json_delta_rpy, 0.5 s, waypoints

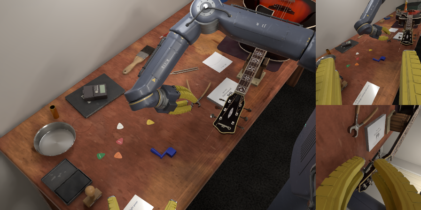R 469 -162 102, -57 -63 -53, -32 -42 85, 16. L 442 326 274, 34 -92 -18, -94 -33 -5, 110. Camera 300 581 972, 24 -60 -76, -93 -38 0

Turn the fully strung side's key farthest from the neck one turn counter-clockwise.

{"right": {"position": {"x": -67.7, "y": -4.3, "z": -40.4}, "rotation": {"roll": -9.3, "pitch": 4.3, "yaw": -12.1}, "grip": 0.13}, "left": {"position": {"x": 0.1, "y": -0.1, "z": 0.0}}}
